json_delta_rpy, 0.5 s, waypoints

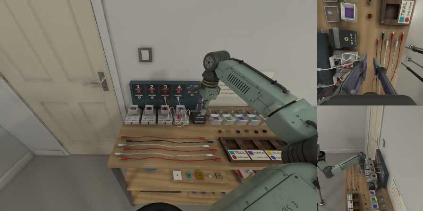R 690 -215 989, 4 -3 -100, -100 -5 -3, 18. Base. Camera 243 2 1343, 81 1 -59, 2 -100 0

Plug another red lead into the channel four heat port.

{"arm": {"position": {"x": -31.5, "y": -41.7, "z": -115.6}, "rotation": {"roll": -0.5, "pitch": 1.9, "yaw": -2.4}}, "base": {"forward": 0.2, "left": 0.0, "turn_left": 0.0}}
